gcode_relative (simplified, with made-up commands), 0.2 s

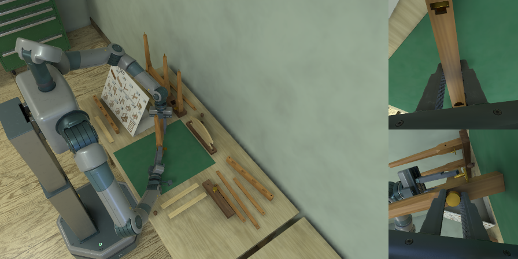R 448 -137 855, 60 80 0, -34 25 -91, 25. L 530 -26 847, -18 -25 -95, 80 -60 0, 26. Base. Camera 5 -1095 2448, 35 49 -80, 83 -56 2

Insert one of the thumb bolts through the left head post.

T1 G91 G1 X0.4 Y-0.1 Z-0.1 A-14.5 B-18.3 C2.3 S39.6
T2 G91 G1 X0.0 Y0.0 Z0.0 A0.0 B0.0 C0.0 S0.9
